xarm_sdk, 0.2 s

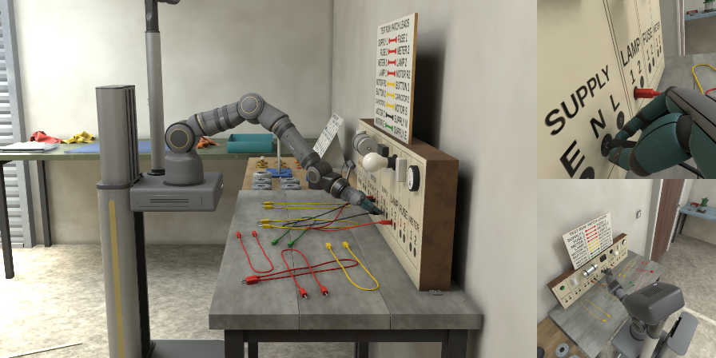R 670 -289 80, 84 -1 -55, -1 -100 0, 0, tips 10 31 104, 13 50 106, 5 34 54. Base. Camera 358 -1824 499, -1 98 -21, 100 1 0
arm.set_servo_cartesian([670.2, -289.1, 80.0, 179.7, -56.7, -0.2])
arm.set_gripper_position(0)
arm.move_thumb(10.0, 30.7, 103.8)
arm.move_index(13.1, 49.9, 105.5)
arm.move_middle(4.7, 33.7, 54.0)
base.move(0.0, 0.0, 0.0)

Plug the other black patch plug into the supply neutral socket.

arm.set_servo_cartesian([675.3, -287.0, 81.3, 179.7, -56.8, 0.0])
arm.move_thumb(13.9, 41.3, 100.5)
arm.move_index(15.1, 37.8, 101.4)
arm.move_middle(4.6, 33.6, 54.0)
base.move(0.0, 0.1, 0.0)
